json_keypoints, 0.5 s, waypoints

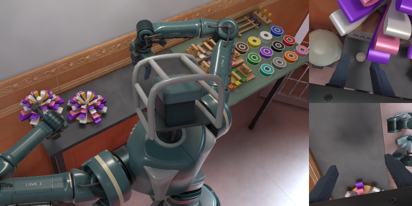R 405 -185 951, 0 1 -100, -100 3 0, 81. L 406 239 838, 43 -3 -90, -4 -100 1, 35. Base. Camera -297 422 1943, 42 -44 -79, -61 -78 11
{"right": {"points": [405.1, -186.1, 1071.0, 455.9, -186.5, 951.1, 354.6, -183.7, 951.0]}, "left": {"points": [354.8, 242.1, 946.5, 405.1, 211.3, 838.5, 407.2, 266.0, 837.7]}, "base": [0.0, 0.0, 0.000]}

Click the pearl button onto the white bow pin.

{"right": {"points": [404.8, -186.7, 1071.8, 455.4, -187.5, 951.7, 354.1, -184.7, 951.8]}, "left": {"points": [367.2, 239.5, 915.5, 417.5, 208.8, 807.4, 419.5, 263.4, 806.7]}, "base": [-0.1, 0.0, 0.000]}
